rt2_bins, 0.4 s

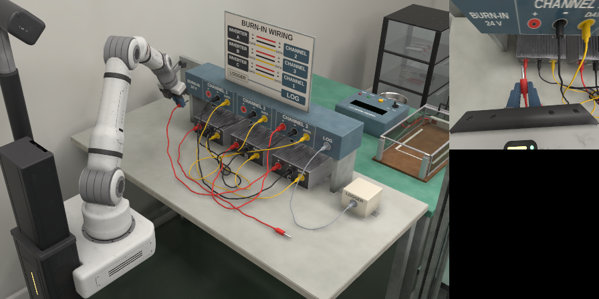R 649 302 193, 43 5 -90, 11 -99 0, 14. Camera -623 -1156 1173, 61 59 -53, 69 -73 -1

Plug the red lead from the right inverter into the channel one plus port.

0 176 116 130 129 129 105 255
